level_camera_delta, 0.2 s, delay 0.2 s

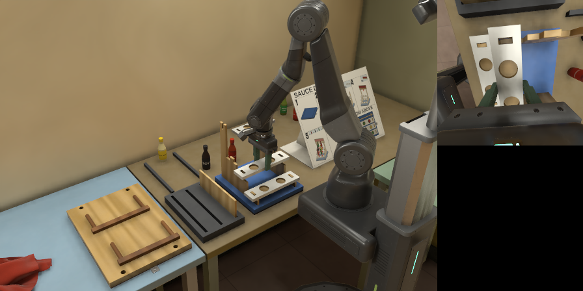R 135 906 1332, 1 100 0, -57 0 82, 52. Base. Camera 1844, -1 53 85, 100 3 0

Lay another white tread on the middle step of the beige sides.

R500508500501500501490 B500500500
